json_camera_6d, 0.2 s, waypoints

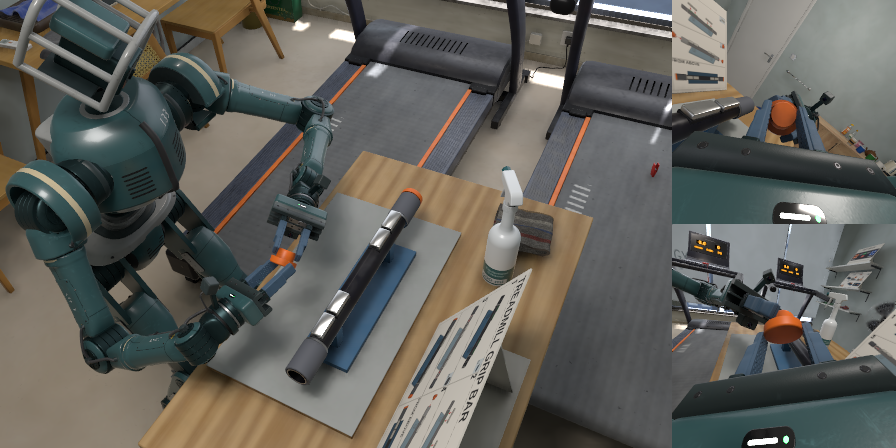R -107 83 1166, 68 -63 38, 59 17 -79, 49. L -92 50 1170, -15 66 -73, -93 -35 -13, 34. Base. Camera 1082, -7 -69 -72
{"right": {"position": [-0.107, 0.083, 1.166], "rotation": [-0.431, -0.758, -0.489, 0.593, 0.171, -0.787], "gripper": 0.049}, "left": {"position": [-0.092, 0.050, 1.170], "rotation": [0.348, -0.660, -0.666, -0.926, -0.354, -0.134], "gripper": 0.034}, "base": [0.000, 0.000, 0.000]}

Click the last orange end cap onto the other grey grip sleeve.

{"right": {"position": [-0.107, 0.083, 1.166], "rotation": [-0.430, -0.759, -0.489, 0.593, 0.171, -0.787], "gripper": 0.040}, "left": {"position": [-0.093, 0.050, 1.171], "rotation": [0.348, -0.656, -0.670, -0.925, -0.356, -0.132], "gripper": 0.054}, "base": [0.000, 0.000, 0.000]}
